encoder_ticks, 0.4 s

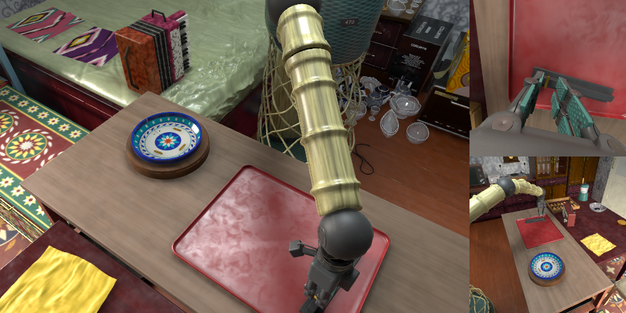R joints 108 11 14 47 -17 -63 -39, 1012 -297 79, 0 1 -100, -66 75 1, 26. Torso joints 611. Camera 1304 -523 829, -68 9 -73, 12 99 1
3273,2169,2202,2579,1850,1333,1601,26,611

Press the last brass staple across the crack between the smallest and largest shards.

3264,2166,2201,2576,1848,1349,1599,26,611
